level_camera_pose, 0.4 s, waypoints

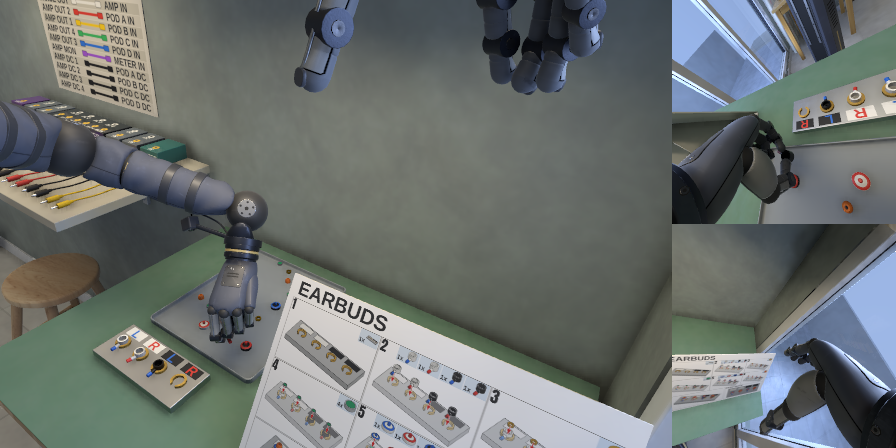R 47 36 235, 0 100 0, 93 0 37, 96, tips 15 -12 123, 21 106 124, 4 106 125, -13 107 122, -28 104 102. L -162 562 578, 1 100 0, 11 0 99, 5, tips 18 -32 107, 19 -60 108, 7 -44 68, -10 -41 61, -22 -40 56. Base. Camera 618, 3 49 87, 100 -6 0
R512509309500600500593500537096t500500500i500500500m500500500r500500500l500500500 L460641394501600500511500599005t500500500i500500500m500500500r500500500l500500500 B500500500

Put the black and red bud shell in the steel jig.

L452640385500600500559500581002t500499499i500503499
